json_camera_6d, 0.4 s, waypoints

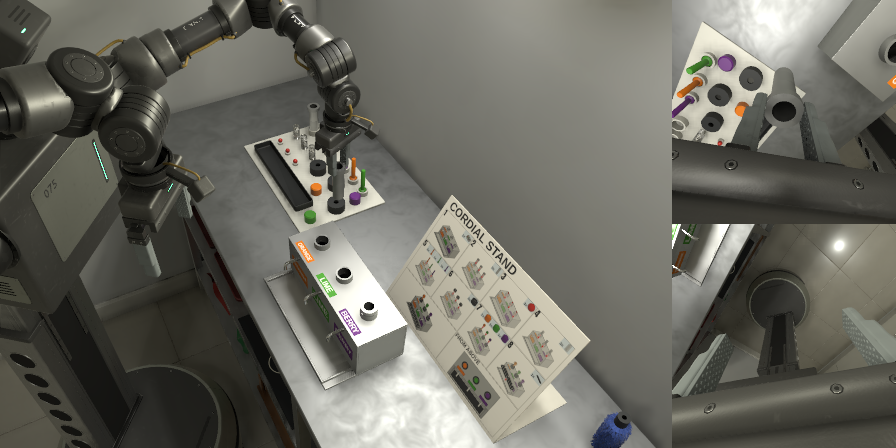R -248 21 897, 0 69 72, -21 70 -68, 110. L 5 -138 1437, 0 69 72, -65 55 -53, 34. Base. Camera 1171, 0 -69 -72
{"right": {"position": [-0.248, 0.021, 0.897], "rotation": [0.977, 0.154, -0.148, -0.213, 0.702, -0.679], "gripper": 0.110}, "left": {"position": [0.005, -0.138, 1.437], "rotation": [0.763, 0.468, -0.445, -0.646, 0.551, -0.528], "gripper": 0.034}, "base": [0.000, 0.000, 0.000]}

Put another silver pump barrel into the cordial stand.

{"right": {"position": [-0.248, 0.021, 0.897], "rotation": [0.977, 0.154, -0.147, -0.213, 0.703, -0.679], "gripper": 0.110}, "left": {"position": [0.027, -0.035, 1.315], "rotation": [0.762, 0.468, -0.447, -0.647, 0.549, -0.529], "gripper": 0.022}, "base": [0.000, 0.000, 0.000]}
